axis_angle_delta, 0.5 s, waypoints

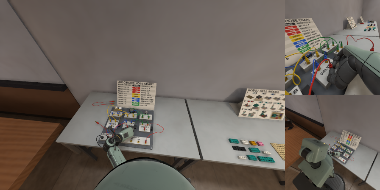R 546 160 44, 67 15 -73, 28 -96 7, 1, tips 24 40 129, 25 67 130, 8 54 76, -13 51 68. Base. Head 3 44. Camera 110 4 890, 72 4 -69, 5 -100 0

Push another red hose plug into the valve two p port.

position: 0.2 -0.1 -0.2; rotation: -0.64 0.76 -0.09 0.4; gripper: 0.2; thumb: 0.0 -0.1 0.0; index: 0.0 0.1 0.0; middle: 0.0 0.0 0.1; ring: 0.0 0.0 0.1
base: 0.1 0.0 0.0
